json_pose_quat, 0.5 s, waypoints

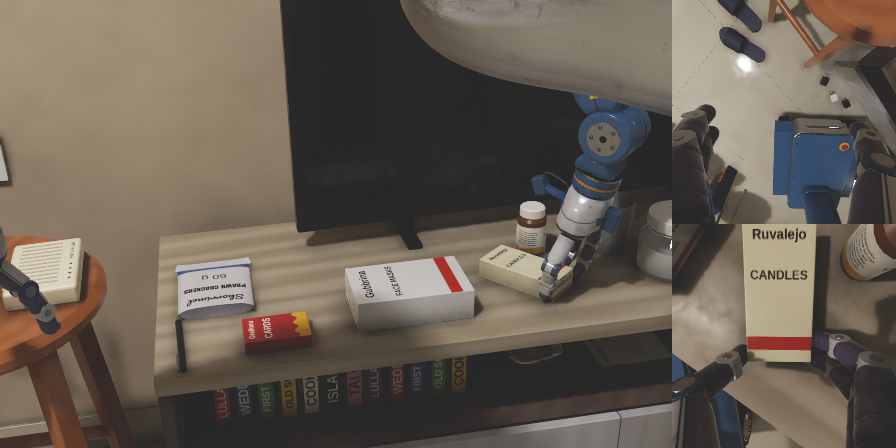R 262 -472 26, 24 -1 -97, -5 -100 0, 55, tips 0 -41 145, 12 32 147, -12 31 147. L 546 225 194, 0 0 -100, 0 -100 0, 126, tips 0 75 145, 12 -74 147, -12 -74 147. Camera -125 562 647, 54 -72 -44, -81 -58 -4
{"right": {"position": [0.262, -0.472, 0.026], "rotation": [0.003, 0.993, -0.026, 0.119], "gripper": 0.055, "thumb": [0.000, -0.041, 0.145], "index": [0.012, 0.032, 0.147], "middle": [-0.012, 0.031, 0.147]}, "left": {"position": [0.546, 0.225, 0.194], "rotation": [0.001, 1.000, 0.000, -0.001], "gripper": 0.126, "thumb": [0.000, 0.075, 0.145], "index": [0.012, -0.074, 0.147], "middle": [-0.012, -0.074, 0.147]}}

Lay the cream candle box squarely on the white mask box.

{"right": {"position": [0.267, -0.469, 0.026], "gripper": 0.075, "thumb": [0.000, -0.053, 0.146], "index": [0.012, 0.047, 0.147], "middle": [-0.012, 0.047, 0.147]}, "left": {"rotation": [0.001, 1.000, 0.000, 0.000]}}
